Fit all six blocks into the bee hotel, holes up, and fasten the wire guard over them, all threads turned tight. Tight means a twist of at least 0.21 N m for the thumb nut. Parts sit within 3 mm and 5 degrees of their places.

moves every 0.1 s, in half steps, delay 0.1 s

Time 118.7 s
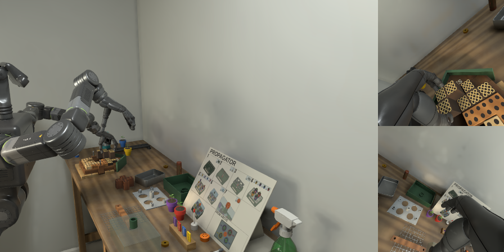C514 R427584569500600500592500538096t515488623i521606624m504606625r487607622l472604602e405572489 L378656711500600500412501453054t515489625i524419626m506419625r490458556l478458551e279593705

L498508495
L500508496
L500510496
L501510498
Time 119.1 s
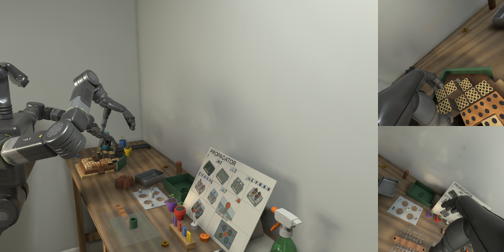C514 R427584569500600500592500538096t515488623i521606624m504606625r487607622l472604602e405572489 L378658711500600500412501453054t515489625i524419626m506419626r490458556l478458551e279593706

L500510500
L500508500
L501508498
L501508498
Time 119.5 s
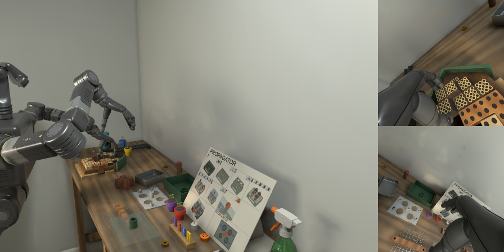C514 R427584569500600500592500538096t515488623i521606624m504606625r487607622l472604602e405572489 L378661711500600500412500453054t515489625i524419626m506419626r490458556l478458551e280594706

L501510498
L500510500
L500510500
L500508500t499488499r500499499
